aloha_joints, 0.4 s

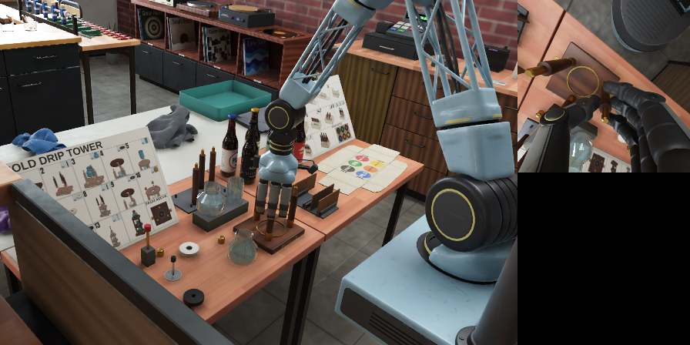R joints 20 29 19 129 -22 25 -111, 549 -33 123, 0 0 -100, -60 80 0, 14, tips 0 -17 175, 30 7 174, 0 20 178, -30 8 174. Torso joints 505. Base. Camera -95 791 772, 58 -67 -46, -72 -69 10
[0.352, 0.505, 0.327, 2.258, -0.376, 0.428, -1.929, 0.09, 0.000, -0.017, 0.175, 0.030, 0.007, 0.174, 0.000, 0.020, 0.178, -0.030, 0.008, 0.174, 0.505, 0.000, 0.000, 0.000]

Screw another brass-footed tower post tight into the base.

[0.165, 0.482, 0.114, 2.262, -0.125, 0.401, -1.278, 0.00, 0.000, -0.007, 0.171, 0.030, 0.009, 0.175, 0.000, 0.010, 0.175, -0.030, 0.011, 0.176, 0.505, 0.000, 0.000, 0.000]
